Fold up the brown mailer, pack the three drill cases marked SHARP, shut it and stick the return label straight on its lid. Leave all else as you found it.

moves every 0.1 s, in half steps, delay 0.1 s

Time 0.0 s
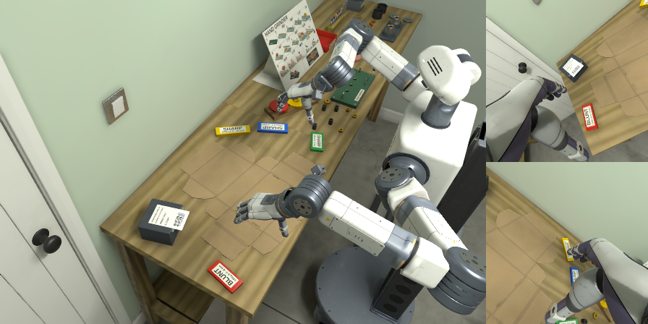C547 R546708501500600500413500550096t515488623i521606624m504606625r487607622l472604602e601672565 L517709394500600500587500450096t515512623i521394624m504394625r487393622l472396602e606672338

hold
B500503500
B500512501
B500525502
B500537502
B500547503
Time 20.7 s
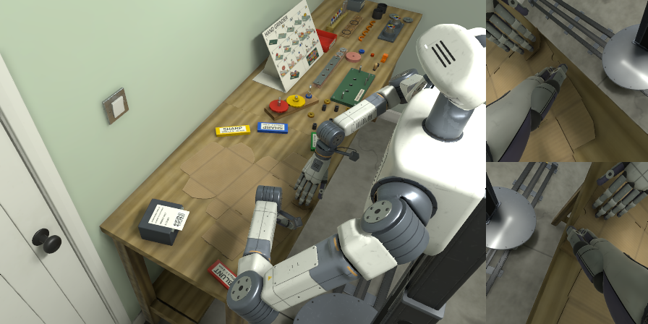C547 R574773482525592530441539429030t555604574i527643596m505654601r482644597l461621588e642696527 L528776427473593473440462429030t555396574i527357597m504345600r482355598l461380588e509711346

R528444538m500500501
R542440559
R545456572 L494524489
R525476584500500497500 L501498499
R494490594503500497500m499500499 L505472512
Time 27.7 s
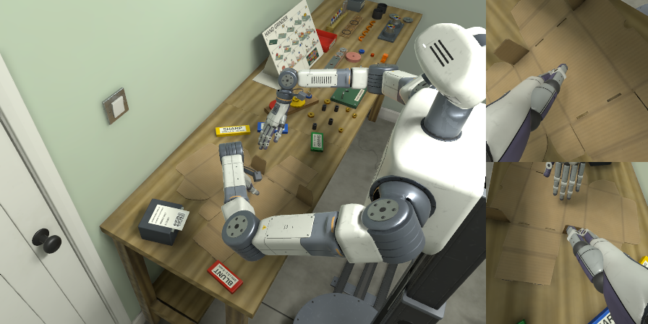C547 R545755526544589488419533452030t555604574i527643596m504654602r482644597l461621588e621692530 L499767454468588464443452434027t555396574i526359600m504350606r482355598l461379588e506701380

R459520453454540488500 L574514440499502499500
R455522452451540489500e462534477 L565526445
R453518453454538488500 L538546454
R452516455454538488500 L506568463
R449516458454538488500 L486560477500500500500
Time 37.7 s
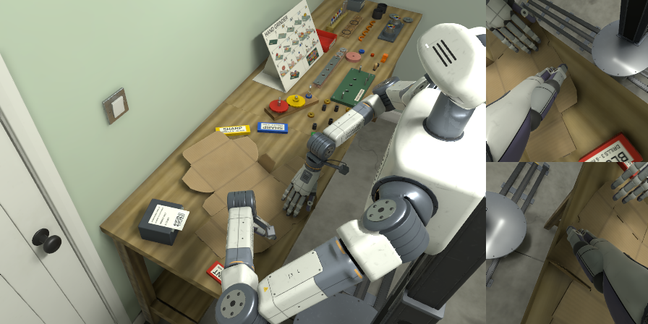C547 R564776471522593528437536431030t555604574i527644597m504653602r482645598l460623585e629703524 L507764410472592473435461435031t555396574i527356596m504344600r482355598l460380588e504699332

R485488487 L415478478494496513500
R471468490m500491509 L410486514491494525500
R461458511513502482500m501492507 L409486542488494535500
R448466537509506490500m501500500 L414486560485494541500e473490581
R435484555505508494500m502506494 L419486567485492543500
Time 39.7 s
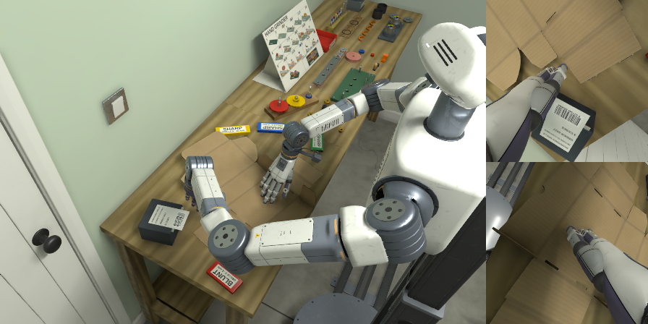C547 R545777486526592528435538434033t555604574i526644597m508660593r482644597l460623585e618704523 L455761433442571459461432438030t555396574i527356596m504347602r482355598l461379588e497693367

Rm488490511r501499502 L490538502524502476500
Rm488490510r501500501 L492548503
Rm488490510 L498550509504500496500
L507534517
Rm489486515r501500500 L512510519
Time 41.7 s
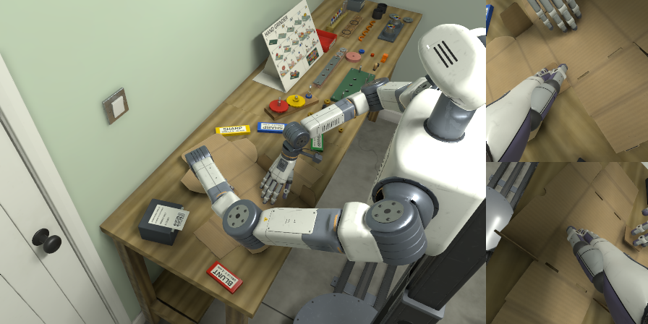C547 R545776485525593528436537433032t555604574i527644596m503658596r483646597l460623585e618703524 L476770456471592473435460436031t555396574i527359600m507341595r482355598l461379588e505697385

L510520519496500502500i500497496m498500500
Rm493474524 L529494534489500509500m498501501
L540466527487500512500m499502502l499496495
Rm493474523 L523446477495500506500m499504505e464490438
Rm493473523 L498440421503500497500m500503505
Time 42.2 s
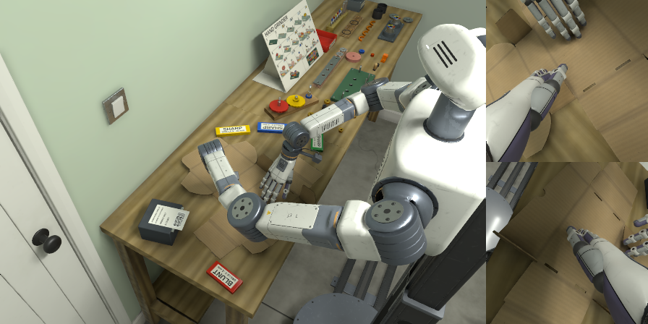C547 R545776484524593528435537433032t555604574i527644596m504657598r483645598l460623585e618703524 L483768460466589468437454438030t555396574i526359601m504343596r482355598l461381590e508697391

Rm493471525 L485448382504500493500
Rm493470525 L486462372504500493500i500501500m500502504
Rm493470524 L486470372i500497496
Rm494470524 L490482376499498499500
L500504377493498502500
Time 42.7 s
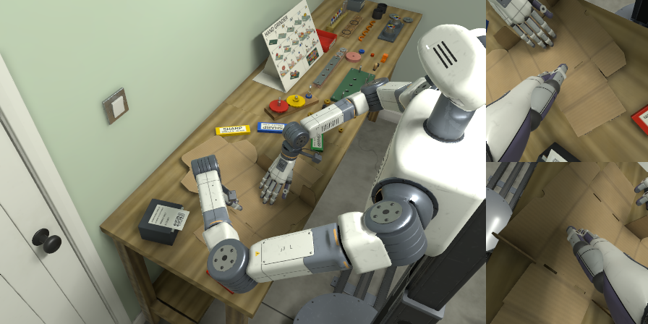C547 R545776484524593528435537433031t555604574i527644596m504655600r483645598l460623585e618703524 L482756431469591472435458437028t555396574i526361602m504346602r482355598l461380588e498696358

L510524378493500505500
L517534379492500506500i500501500e519488391
L523538390492500506500i501497496
L531544415492500506500
L531544444492500503500
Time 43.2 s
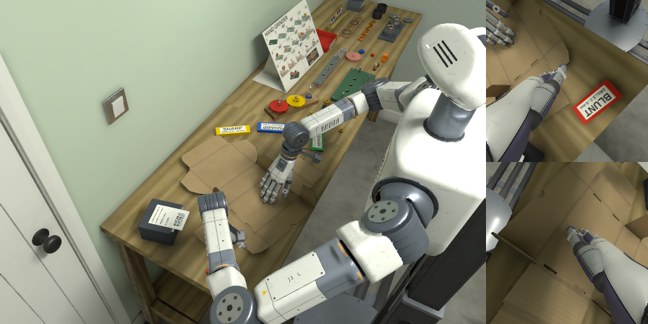C547 R545776484524593528435537433031t555604574i527644596m504655600r483645598l460623585e617703524 L486762400464587467438451439028t555396574i526360602m504346602r482355598l461380588e502694329

L516528476
L501512496i500497496
Rm494470524 L493502505500500500500i500501500
Li500497496
L495504506
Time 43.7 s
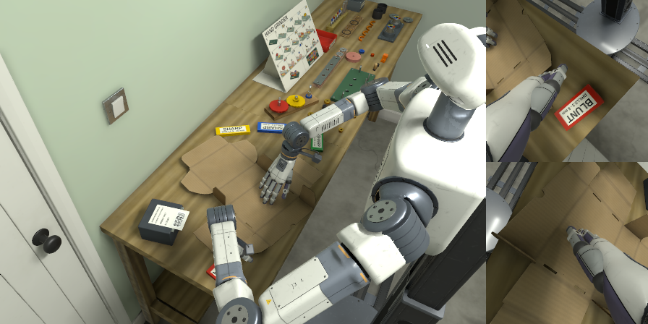C547 R545776484524593527435536433031t555604574i527644596m504655600r483645598l460623585e617703524 L490766394462586464439448440028t555396574i526361602m504346602r482355598l461379588e504694322

L495512509
L494520510i500497496
L492526512i500501500
L491528513i500497496
Rm494469524 L501522517
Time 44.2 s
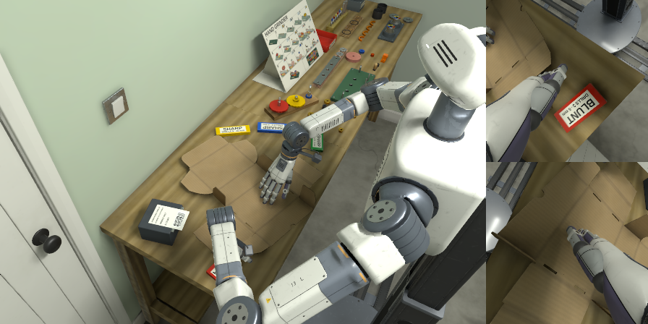C547 R545776484524593528435537433031t555604574i527644596m504655600r483645598l460623585e617703524 L489770395462586465439448440028t555396574i526361602m504346602r482355598l461379588e505695324

L508512521500500497500
L506520514512500484500m500503503
L495540503529500467500i500501500
L487554494540500458500i501498497m500501500
L488560495544500456500i501497496m500498498r500499499
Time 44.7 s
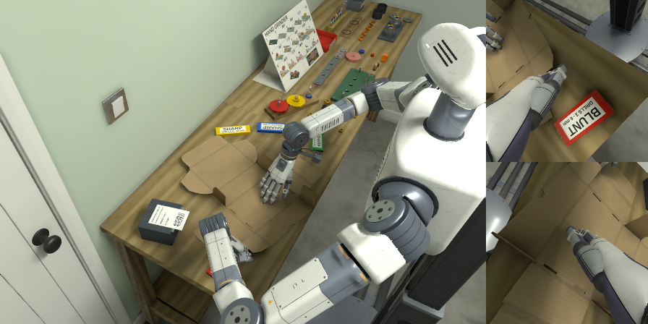C547 R545776484524593527435536433031t555604574i527644596m504655600r483645598l460623585e617703523 L491776398476594476432466435026t555396574i526361602m504350605r482356598l461379588e506698324

L493560502544500456500m501497496
L498558509541500457500m501497496
L502536513529500470500m501498496
L505508515i500497496m500498497
L510478519501500499500m500500499l500501500
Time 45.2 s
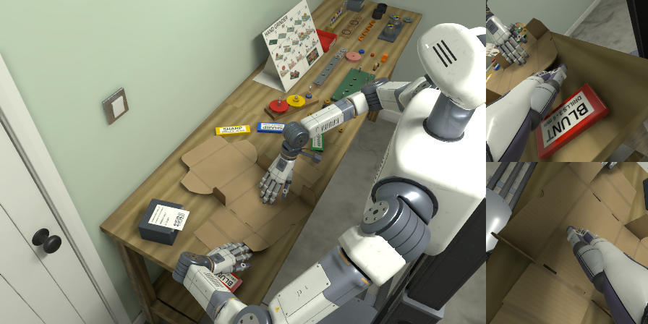C547 R544776484524593527435536433031t555604574i527644596m505655600r483645598l460623585e617703524 L492788399508599509429512431028t555396574i527360601m505347601r482355597l461379588e512707325

L514462520495500503500m499500499
L520454526491500508500
L524450530487500512500m500499500l499496495
L533448538483500517500m500498500
L538452545480500520500m500499500e478476507
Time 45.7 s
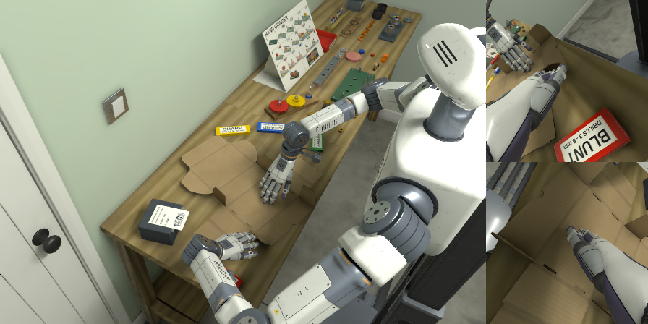C547 R545776484524593527435536433031t555604574i527644596m505655600r483645598l460623585e617703524 L498777404502600502428503430028t555396574i526360601m504347602r482355597l461381590e511703322

L545464551477500523500m500499499e475484526
L547476553474500523500m500498498
Rm493470524 L547490550474500523500
L541500544476500524500m501498498
L533512538479500521500m501501500
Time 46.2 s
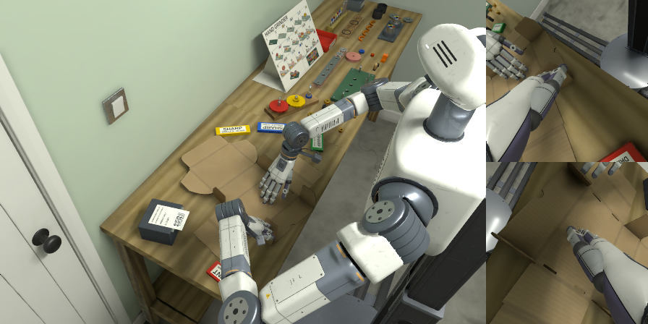C547 R545776484524593527435536433031t555604574i527644596m505655600r483645598l460623585e617703524 L509770414481596482431474433029t555396574i526359601m504345601r482355597l461380588e505701329

Rm493469524 L523520528484500515500m501502501
L512524519491500508500m500500499
L503522511m500498498
L486490495
L466452475
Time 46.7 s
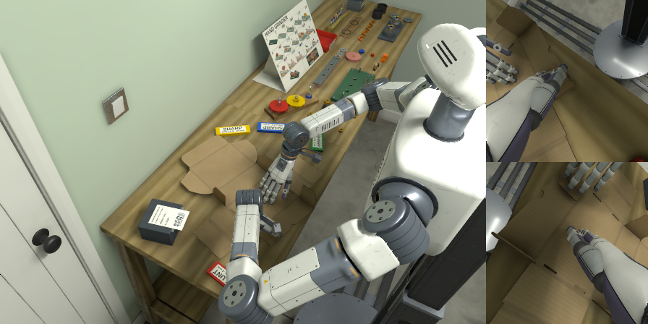C547 R545776484524593528435537433031t555604574i527644596m504655600r483645598l460623585e617703524 L514773419472592473434461436028t555396574i526359601m505346601r482355597l461380588e505704340

L444436455
L430450440m500501501
L409468443i500501500m500501502
L391478457496500502500i500497496
L379484470495500503500m500501501
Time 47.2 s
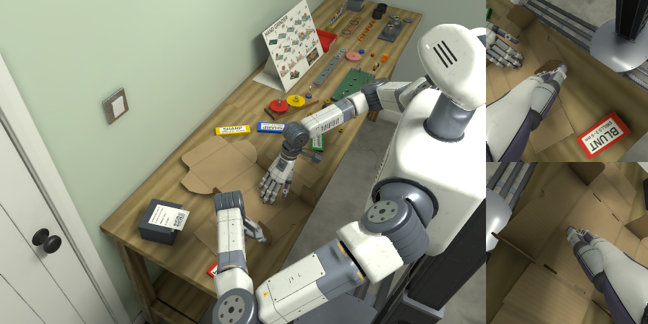C547 R545776484524593528435537433031t555604574i527644596m504655600r483645598l460623585e617703524 L498760406472592473434461436028t555396574i526361602m504345601r482355597l461379588e502695328

L371490479493500505500m500499499
L369502488493500507500m500499499
L372518493492500509500m500501500
L381542496493500507500m500500499
L396560496493500505500i500501500m500501500
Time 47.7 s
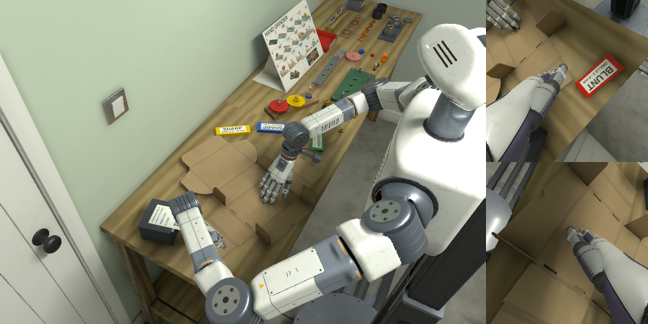C547 R545776484524593528435537433031t555604574i527644596m504655600r483645598l460623585e617703524 L467760400467589468436454438028t555396574i526359601m504347602r482355597l460379588e499690332

L429552498i501497496
L469528502
hold
hold
L496504504
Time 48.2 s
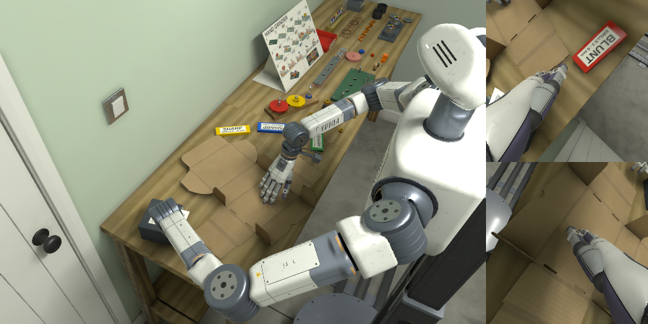C547 R545776484524593527435536433031t555604574i527644596m504655600r483645598l460623585e617703524 L455767399465588466437452439028t555396574i527359600m504347601r482355597l460379588e498693340

Li500501500
R510536519518504476500m494469524 L496504502500498500500i500497496 B500502497
R508536518518502476500 L500504497500496500500 B500504493
R505534518518500476500 L501504490500496500500e500492482 B500507489
R504534520518500476500 L502504486500494500500l500501500 B500509485
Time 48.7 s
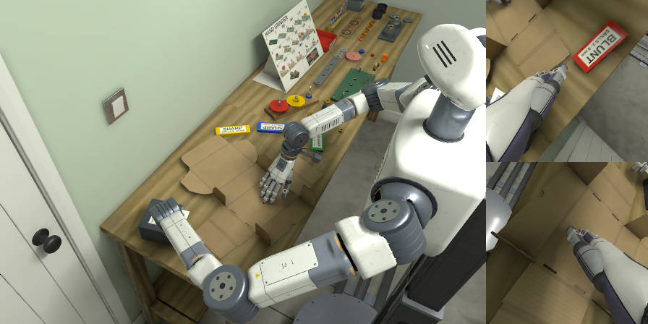C547 R545776484524593527435536433031t555604574i527644596m505655600r483645598l460623585e618703523 L455767399465587466437452439028t555396574i526360601m504347601r482355597l460379588e497693339

R502534518518498476500 L503504484499492499500i500501500 B500511482
R501534520518498476500m493469524 L507506483499492499500i500497496 B500512481
R500536521518496476500 L507504480499492499500l499496495 B500512480
R498536520518496476500 L507502480500490500500 B500512479
R498536520518496476500 L505502483500490500500 B499512479
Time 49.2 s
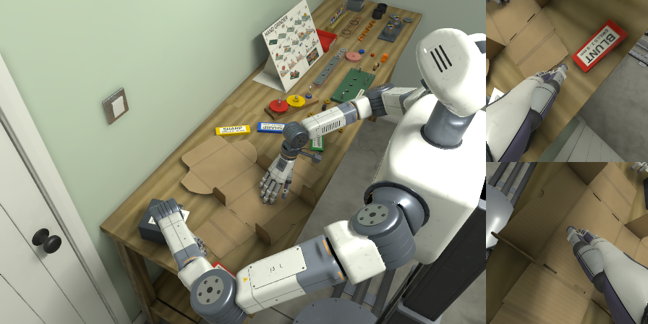C547 R545776484524593528435537433031t555604574i527644596m505655600r483645598l460623585e620703517 L455767399465587466437451439028t555396574i526359601m504347601r482355597l461381590e491691336

R500536521518498476500 L503504484500492500500i500501500 B499512480
R503536521518498476500 L505504486499494499500 B499511482
R503536521517500478500 L502504489499494499500i501497496 B499509486
R507536519517500478500 L502502494 B500507489
R510536519m492469524 L499502499500496500500 B500504492
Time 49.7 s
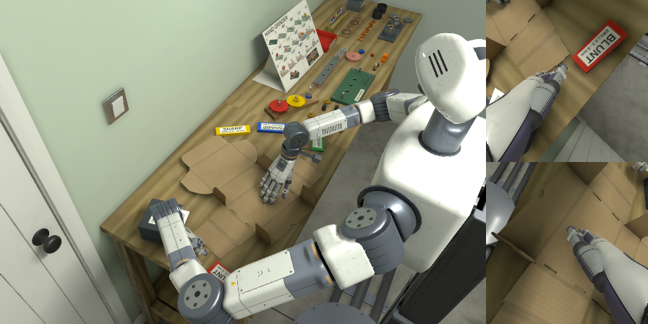C547 R545776484524593528435537434031t555604574i527644596m505655599r483645598l460623585e622703510 L455767399465587466437451439027t555396574i526361602m504347601r482355597l460380588e486691334

L497504503
hold
Li500497496
hold
hold
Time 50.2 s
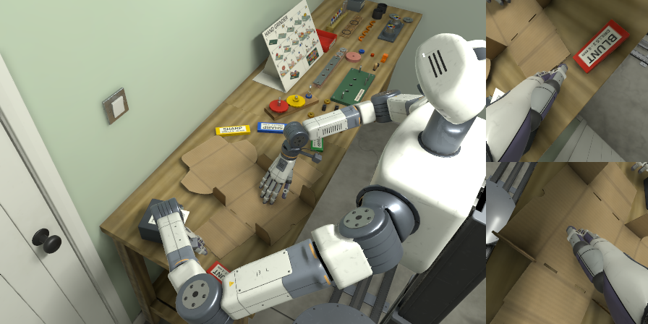C547 R545776484524593528435537433031t555604574i527644596m505656599r483645598l460623585e623704509 L455767400465587467437451439028t555396574i526360601m504347601r482355597l460379588e485691333

R500516508508502488500
R503524511516506479500
R509530514521508473500m494472521
Rm494476517
hold
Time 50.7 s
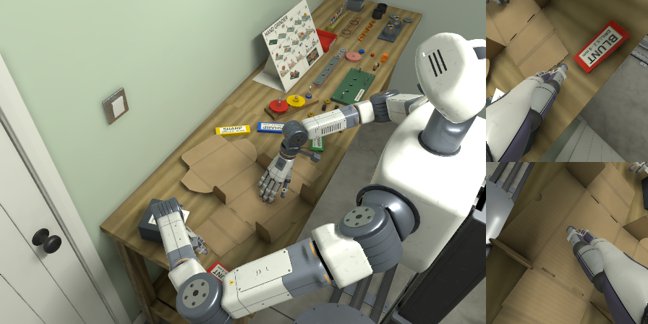C547 R544775484525593528435538434029t555604574i527644596m503651605r483645598l460623585e622703509 L456767400465587467437451439028t555396574i526360601m504347601r482355597l460379588e484691333

Rm494476518
hold
Rm494477517 L495510506
Rm494478517 L496518507
Rm494478517 L498528509
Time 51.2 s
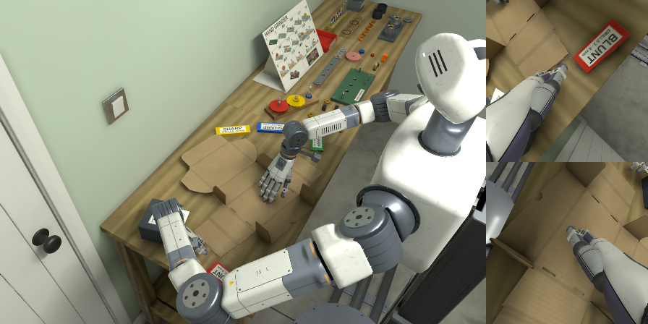C547 R544775485525593528435537434029t555604574i527644596m504651604r483645598l460623585e622703509 L455768400465587467437451439028t555396574i526359601m504347601r482355597l460379588e485691334

Rm494479516 L498530509499500499500
Rm494480516 L502526513
L510514519
Rm494480516 L508518518509500490500
Rm494481516 L498536506525498472500i500501500
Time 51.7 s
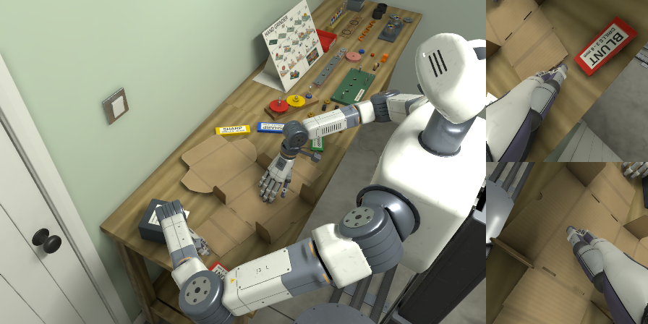C547 R544775485525593528435537434029t555604574i527644596m504652604r483645598l460623585e622703509 L458773403465588467437452439027t555396574i526359601m504348603r482355597l460379588e485694336

Rm494481516 L489554498539500460500i500497496
L490562496543500455500m499495495l500501500
Rm494481516 L495560503540500458500m499494494
Rm494482515 L499556510536500463500m499493494l500498497
L504550514532502467500m499493493
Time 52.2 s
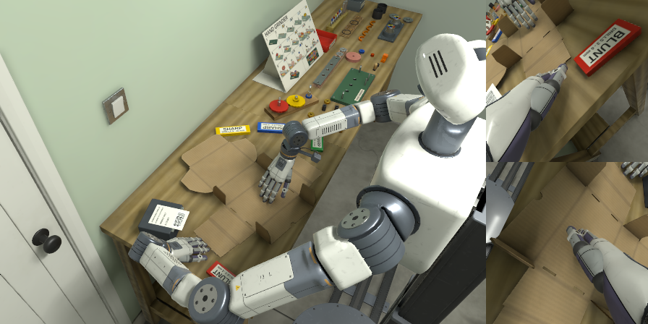C547 R544775485525593528435538435029t555604574i527644596m504652604r483645598l460623585e622703509 L457784402498600498429497430026t555396574i526359601m505352607r482355597l461382591e490701338

L511526521523502475500m499492492
Rm494483515 L513494522515500484500i500501500m500496495l499497496
Rm494482515 L514464523508500491500i501497496
L518448522505500494500
L521442527504500496500
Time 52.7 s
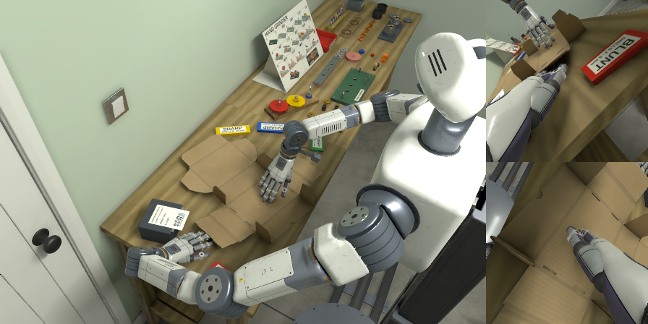C547 R544775485525593528435538434030t555604574i527644596m504653602r483645598l460623585e622703509 L462784407515598514430521432029t555396574i526360602m504344599r482355597l461380589e492706346

L528444535505500494500m501500499e495486461
L534452543507500493500
Rm494482515 L538458547508500491500i500501500m501499499
Rm494482516 L541466550505500491500i500497496m500499499
L543472551504500493500
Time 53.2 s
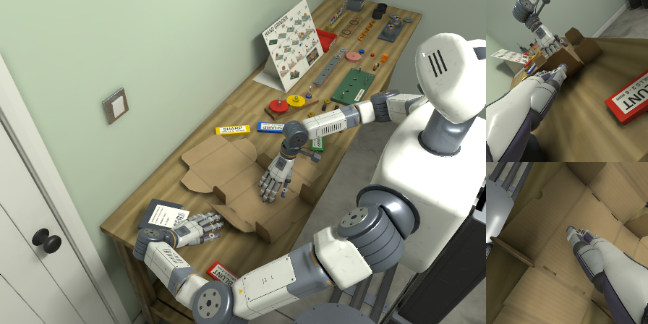C547 R544775485525593528434538435030t555604574i527644596m504653602r483645598l460623585e622704509 L471770416520596520431528433028t555396574i526361602m505345600r482355597l461380589e492704337

L532484539504500496500
Rm494482516 L514496520m499500500
Li500501500
Li500497497
hold
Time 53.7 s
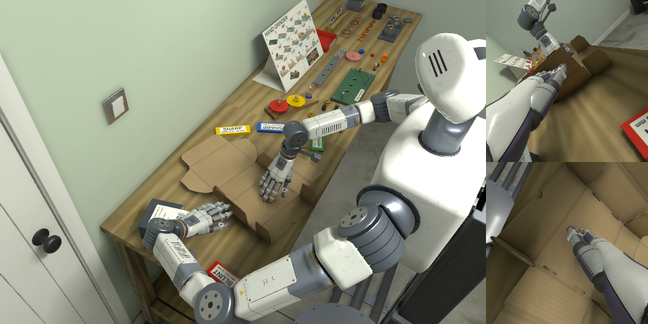C547 R544775485525592528434538435030t555604574i527644596m504654602r483645598l460623585e622704509 L477766422522595522432531434028t555396574i526361602m504346601r482355597l460380588e492705337

hold
Li500500499
L493508505i500500499
Li500500499m501500500
Rm494481517 L493506505i501497496m500500501
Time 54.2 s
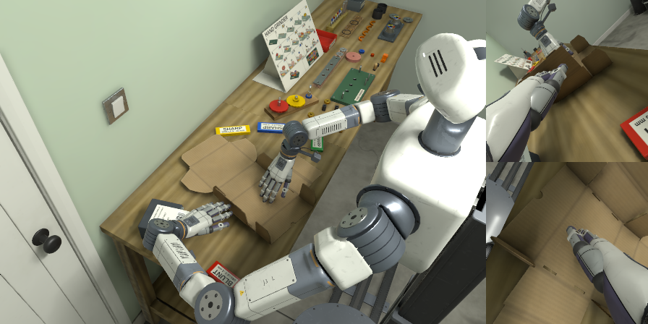C547 R544775485525592528434538435030t555604574i527644596m504654602r483645598l460623585e622704509 L477767422522595522432531434028t555396574i526360601m504346601r482355597l460379588e492705337

hold
hold
L517516526496500502500m500501501
L540528549493500505500i500497496m500502502
L553544561492500506500e509516529
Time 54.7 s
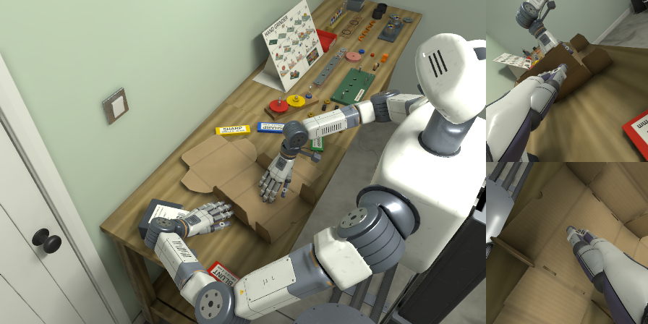C547 R544775485525592529434538435030t555604574i527644596m504653602r483645598l460623585e622703509 L478767423522595521432530433028t555396574i527360601m505347602r482355597l460379588e493706338

L550550558493500507500m500500499
L550546558493500507500m500499498
L547536553492500506500m500499498
L502512510495500503500
L450490460500500500500m500501501
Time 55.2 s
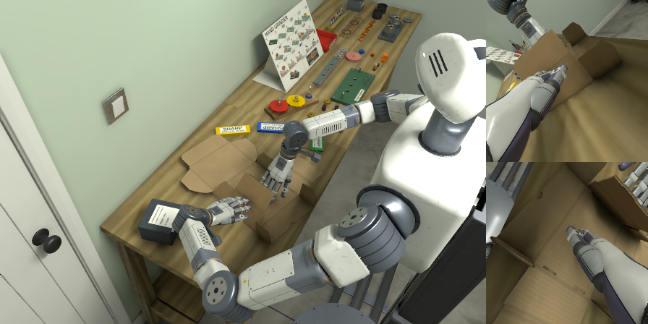C547 R544775485525592528434538435030t555604574i527644596m504653602r483645598l460623585e622703509 L493777437516598515430522432028t555396574i526360601m504346601r482355597l460379588e496710346

L418476430m500500501
L416470425e479466457
L428452439m500500501
L448438459
L496444504l500498497
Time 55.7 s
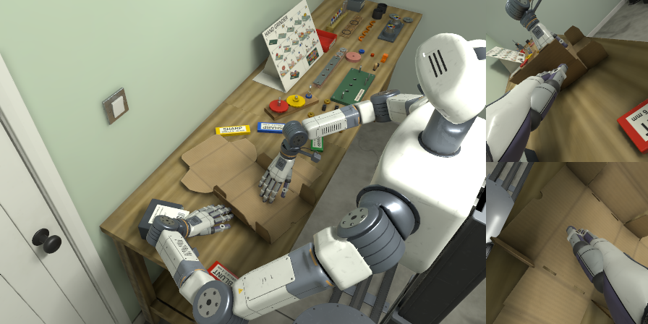C547 R544775485525592528434538435030t555604574i527644596m504653602r483645598l460623585e622703509 L476768421516597516430523432028t555396574i526359601m504346602r482355597l460379588e492704337

Rm494482516 L537460546497500500500m500500499
L564482573495500503500m500500499l500501500
L567500575492500506500m500499499l499498497
L561524570489500509500i500501500m500500499e500510543
L550544558488500511500i500497496e503512545
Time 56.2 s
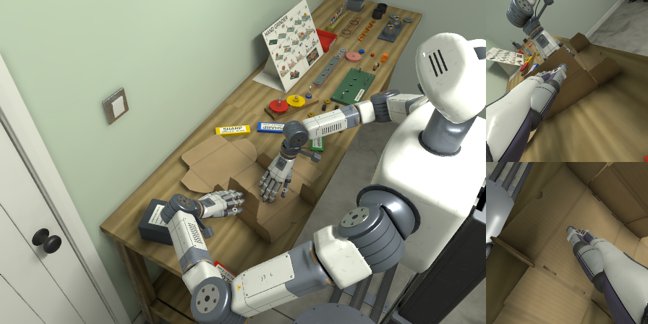C547 R544775485525592528434538435030t555604574i527644596m504653602r483645598l460623585e622703509 L488761433513598512430517431029t555396574i526359601m504346601r482355597l461380589e490703338

L531566538488500511500m500500499e507516541
L511570518491500510500m500501501
Rm495482516 L487516496497500503500m500501502
L469452478504500496500m500501502
L446432452509500490500m500501502l500498497
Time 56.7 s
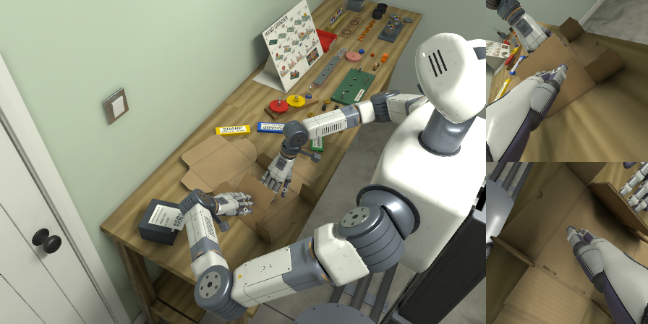C547 R544775485525593528434538435030t555604574i527644596m505654602r483645598l460623585e622704509 L493769437506600506429508430028t555396574i526359601m504347602r482355597l460379588e492706346

L433454427509500490500i500501500m501500500
Rm494481515 L430482408507500493500i501497496
L439500394m500499499e501474426
L472512384499500499500
Rm494480516 L509510379495498503500
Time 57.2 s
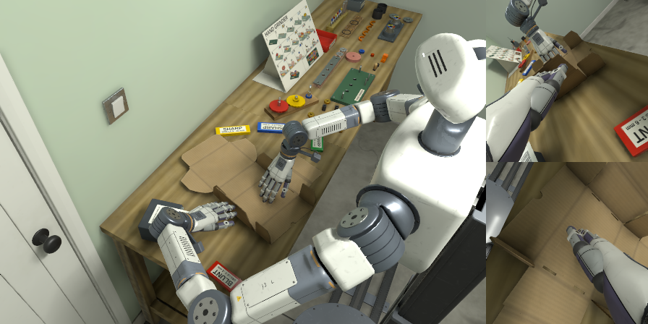C547 R544775485525593528434538435030t555604574i527644596m505653601r483645598l460623585e622704509 L479760416511599512430516431028t555396574i527360601m505346602r482355597l461380588e490699329

L556500392486486509500
Rm494481516 L590484414480474514500i500501500
L612480447477464514500i500497496
Rm494482516 L619482475478462513500
L625486498478460510500
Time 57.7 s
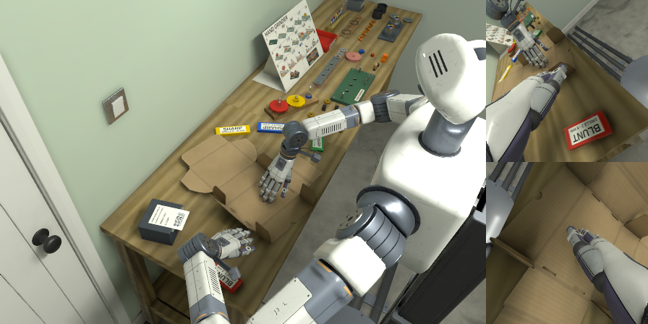C547 R544775485525592528434538435030t555604574i527644596m504653602r483645598l460623585e622704509 L498758392500600499444499417028t555396574i526360602m504346602r482355597l461380588e497686302

L622492520479460505500e511528502
Rm494481517 L615498536480458498500i500501500e514570526
L612506549483452483500i500497496
L608514556485446468500
Rm494481518 L604516563486446461500
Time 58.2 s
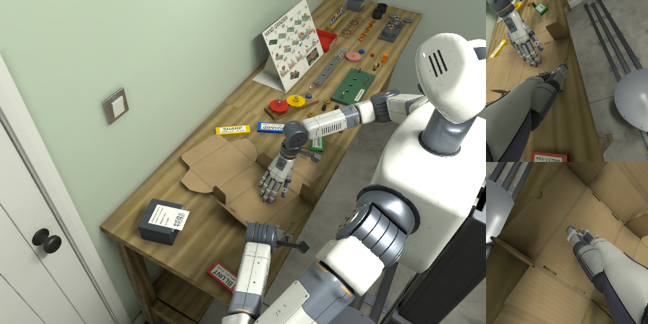C547 R544775485525592528434538435030t555604574i527644596m504654601r483645598l460623585e622704509 L530757398507598482477484404028t555396574i526360602m504346602r482355597l461380588e501694303

L604514566486446458500
L603512571486446458500i500501500
Rm494482517 L596514572486450461500i501498497
L583518572487458464500i501497496
Rm495481517 L566528570485468468500
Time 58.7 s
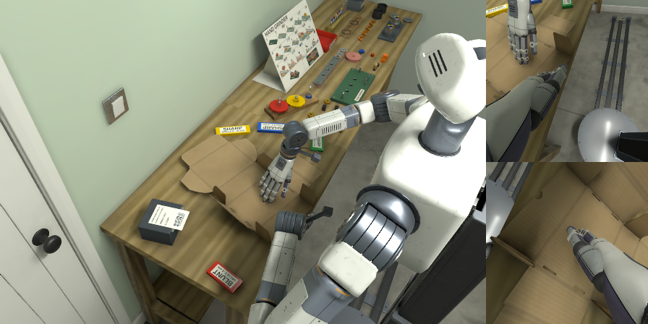C547 R544775485525592529434538435030t555604574i527644596m504654602r483645598l460623585e622704509 L558760414547587484515474405028t555396574i526361602m504346602r482355597l461379588e513718318

Rm495478519 L546542563483482474500
L529548555482494481500
Rm495479517 L512532535488500489500
hold
Rm495481516
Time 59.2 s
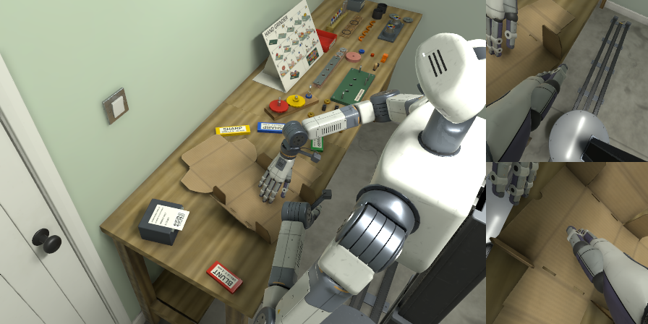C547 R544775485525593528434538435030t555604574i527644596m504653603r483645598l460623585e622704509 L569767426563575480520459411028t555396574i527360601m504346602r482355597l461379588e522730334

Rm495483514
hold
hold
Rm496483515
hold
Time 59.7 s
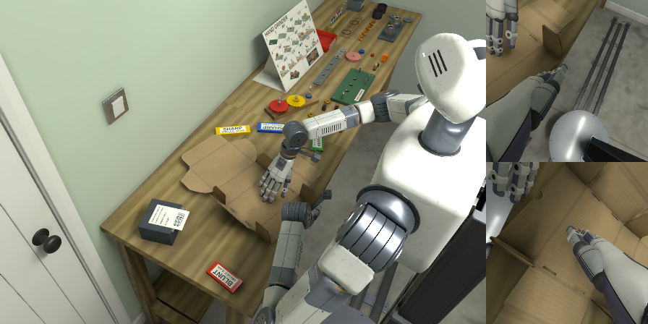C547 R544775485525592528434538435030t555604574i527644596m504654601r483645598l460623585e622704509 L569767426563575480520459411028t555396574i527360601m504346602r482355597l461379588e522730334

L495500503
hold
Rm495482516
Rm495482517 Ll500501500
hold
L484484485506498505500l500501500
Rm495481517 L468456458516500515500l499496495
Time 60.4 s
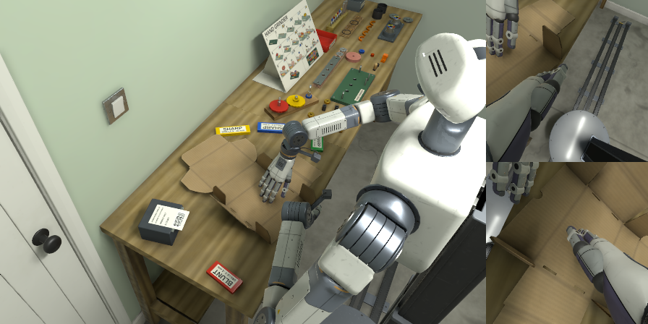C547 R544775485525592528434538435030t555604574i527644596m504654601r483645598l460623585e622704509 L569767426563575480520459411028t555396574i527360601m504346602r482355597l461381590e522730334

L444450437520512523500
Rm495481517 L421466429519530530500
Rm495481517 L404486433515542535500
Rm496481517 L394492438511548536500
L392494441511550536500
